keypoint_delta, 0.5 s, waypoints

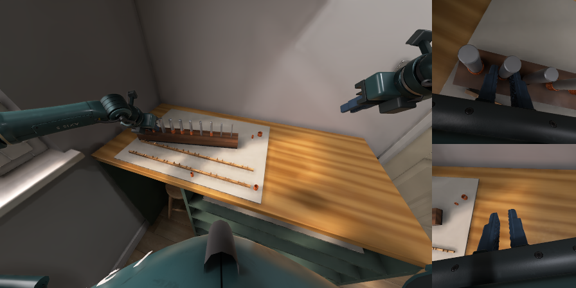R 360 185 351, 2 76 64, 100 0 -2, 15. L -265 358 498, 7 78 62, 99 -1 -10, 19. Base. Head 1 42. Camera 418, 0 67 74, 100 0 0

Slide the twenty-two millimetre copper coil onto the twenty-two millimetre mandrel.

R500500501 L500502501481502500519502496 B500500500
